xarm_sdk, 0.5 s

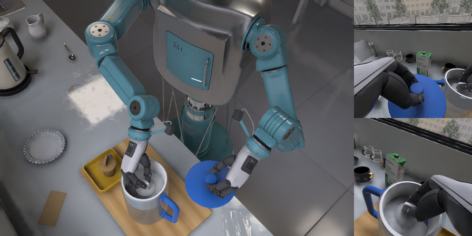R 585 164 992, 4 42 -91, 99 -10 0, 4, tips 15 37 125, 21 55 126, 4 56 126. L 501 332 1082, 23 -54 -81, -91 -42 3, 23, tips 15 -26 124, 20 -65 125, 4 -63 125. Camera 862 456 1860, -48 -33 -81, -59 81 3
right.set_servo_cartesian([584.9, 164.0, 992.1, 179.9, -24.9, 84.2])
right.set_gripper_position(33)
right.move_thumb(15.1, 36.6, 124.5)
right.move_index(21.3, 54.6, 125.9)
right.move_middle(3.9, 56.1, 125.7)
left.set_servo_cartesian([501.1, 331.8, 1082.5, 178.2, -35.9, -64.2])
left.set_gripper_position(206)
left.move_thumb(15.1, -25.6, 124.3)
left.move_index(20.0, -65.2, 125.4)
left.move_middle(4.4, -62.6, 124.8)

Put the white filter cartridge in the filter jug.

right.set_servo_cartesian([584.9, 163.9, 991.4, 179.9, -24.8, 84.2])
right.set_gripper_position(176)
right.move_thumb(14.9, 28.2, 124.7)
right.move_index(20.5, 64.3, 126.0)
right.move_middle(3.9, 64.2, 125.7)
left.set_servo_cartesian([501.1, 331.9, 1082.5, 178.2, -35.9, -64.2])
left.set_gripper_position(72)
left.move_thumb(17.5, -44.6, 118.5)
left.move_index(19.7, -52.0, 121.5)
left.move_middle(4.4, -58.3, 123.8)
